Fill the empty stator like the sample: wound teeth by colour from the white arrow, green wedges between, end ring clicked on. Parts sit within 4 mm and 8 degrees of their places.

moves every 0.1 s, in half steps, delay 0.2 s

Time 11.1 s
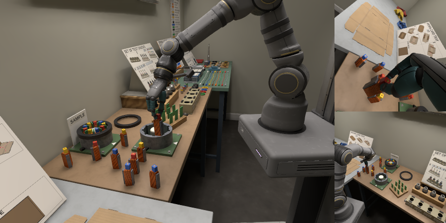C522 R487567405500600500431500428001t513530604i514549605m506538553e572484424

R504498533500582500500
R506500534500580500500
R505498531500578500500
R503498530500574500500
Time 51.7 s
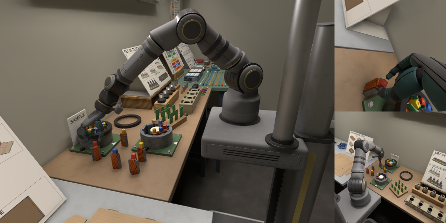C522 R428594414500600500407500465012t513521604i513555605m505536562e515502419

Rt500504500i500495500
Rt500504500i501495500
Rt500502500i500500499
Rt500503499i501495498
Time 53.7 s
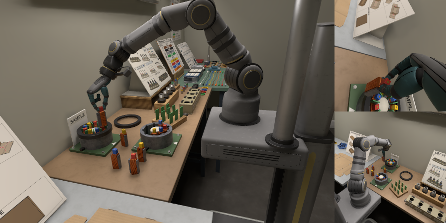C522 R435567430500600500419500442003t513527604i514549605m505537554e525492427

R532500575
R520498544
hold
R503498506
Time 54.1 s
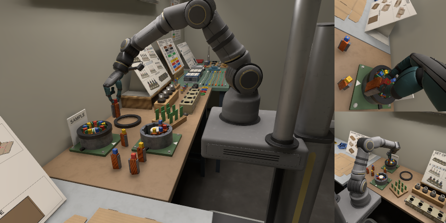C522 R443567448499600500426499433003t513527604i514549605m505538553e525492434

hold
hold
hold
B499500500
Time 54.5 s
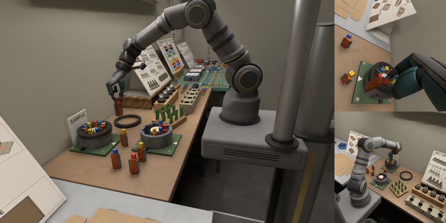C522 R444567450499600500426500433003t513527604i514549605m505538553e525492434

B491502500
B477504500
R505496499500500500500 B461507500
B449509500
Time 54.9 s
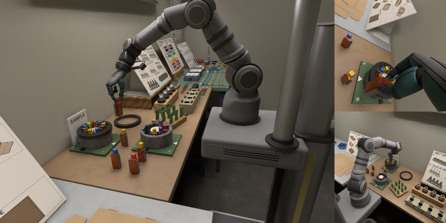C522 R445567450500600500426500433003t513527604i514549605m505538553e526492434

B443511500
B445510500
R499498502t502511497i501490497 B452509500
B465506500
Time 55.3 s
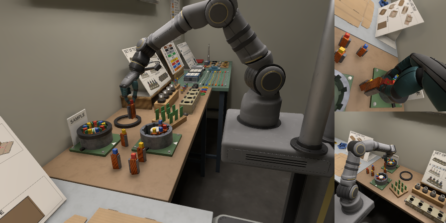C522 R462567441500600500426500433003t513527604i514549605m505538553e543492425

B482503500
hold
hold
hold
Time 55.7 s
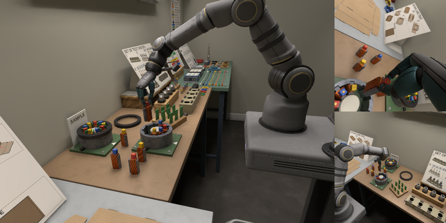C522 R476567433499600500426500433003t514528604i513549606m505538553e556492418

hold
hold
hold
R500514496500496504500
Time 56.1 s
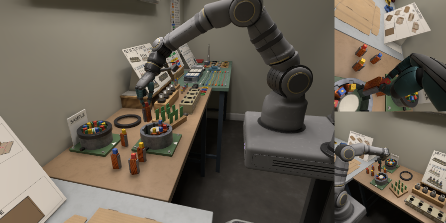C522 R475567434500600500426500433003t514528604i513549606m505538553e556492418

R501532491498492508500
R502550492
R501556494
R501552498499498502500
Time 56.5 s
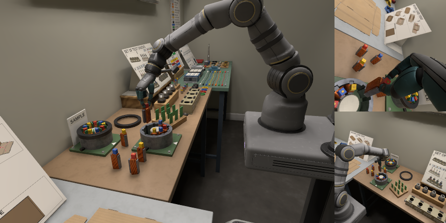C522 R475569433498600500427498432003t514528604i513549606m505538553e556492418

R500546500
R502546501
R501550503
R500556500
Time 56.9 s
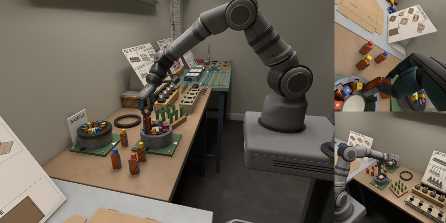C522 R475579432496600499429496430003t514528604i513549606m505538553e552495420

R499558502
R502552501
R502540501
R502524501
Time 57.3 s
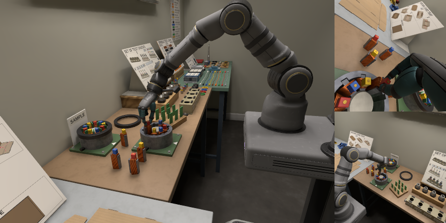C522 R475587432496600499429496430003t514528604i513549606m505538553e549498421

Rt500510497i502488496
hold
hold
Rt500505498i501494498
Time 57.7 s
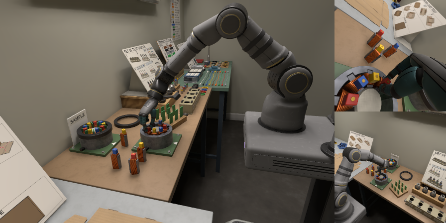C522 R475593432496600499429496430003t514528604i513549606m505538553e547500422

R500494500t501500500i500501500
R499474497t500499500
R497452489500496500500t500499500i500502500
R492438458501488498500t500498500i500502500e518480473
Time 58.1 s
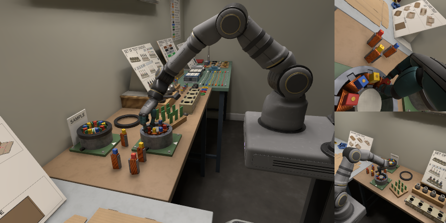C522 R475593432496600499429496430004t514527604i513550606m505538553e547500422

R486440422502476497500t500497500i499503500e512486463
R479464390503468495500t499492500i499509500m500499504e498500457
R476492379503464495500t499491500i499510500
R481526403503472495500t499494500i500508500m500499507
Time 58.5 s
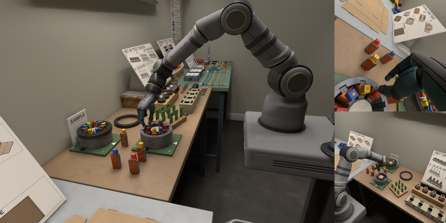C522 R474584426497600499433497426008t514525605i513552606m505538553e550497418

R487544439501482498500m500500504
R495540474m500500505
hold
hold
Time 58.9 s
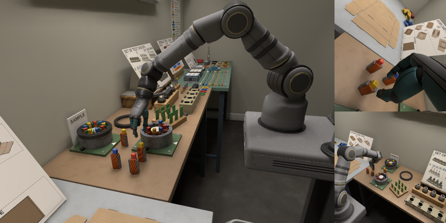C522 R471586409500600501446501416019t513517605i512562606m506536559e547500413

hold
hold
R501516503499502497500t500506500i500493500m500500501
R501530503
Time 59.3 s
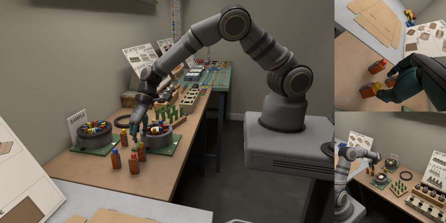C522 R471589408499600500447500415020t513516605i513562606m506536562e546501413

R501540503499504497500i500492500
R499536502t500505500i501492500
R502524501t500504500i501492500
Rt500504500i501492499
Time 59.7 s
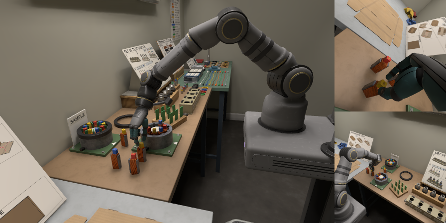C522 R471594408501600500446501416010t513523605i513554606m506536563e544503413

Rt500505500i501492499
Rt500505500i501493499
Rt500503499i500497499
Rt501506498i501493497m500500498
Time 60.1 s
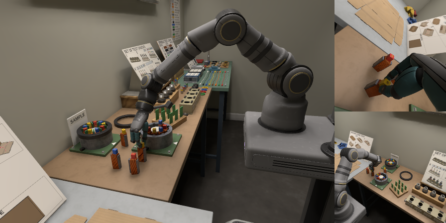C522 R471596408501600500446500416003t513526605i514548606m506536563e543504413

Rt501511496i502489495m500500497
hold
Rt501512497i502488496m500500497
Rm500500497
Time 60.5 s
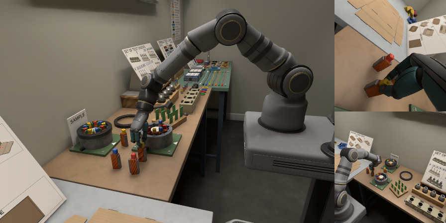C522 R471596408501600500446501416002t513527604i514546605m506536560e543504413

R499494502
R499486502m500500497
R499468502
R501444503
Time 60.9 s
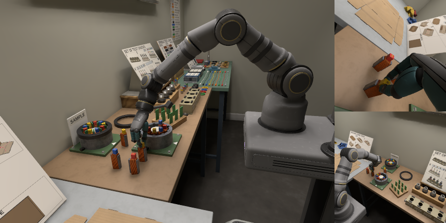C522 R471595408501600500446501416002t513527605i514546606m506537557e543504413

R502418501m500500498
R501398503
R503384506500506500500e543458490
R509384517500516500500m500501498e550456490
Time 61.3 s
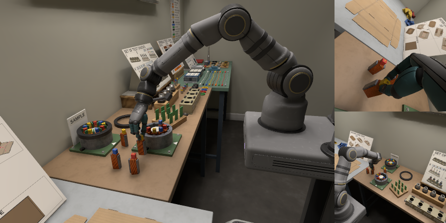C522 R471584408501600500446500416002t513527605i514546606m506537554e548499413

R521410536500538500500
R533440554500558500500
R540470566500572500500
R541486568500578500500
